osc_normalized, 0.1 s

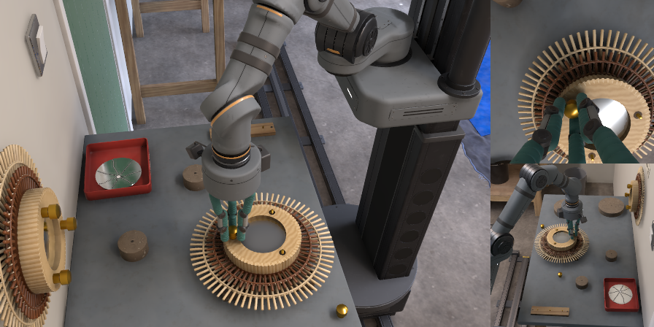R 466 385 101, 0 0 -100, -11 -99 0, 20. Camera 544 1011 886, -12 -71 -69, -99 16 0

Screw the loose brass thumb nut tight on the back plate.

[0.000, 0.000, 0.000, 0.001, -0.002, -0.342, 0.82]
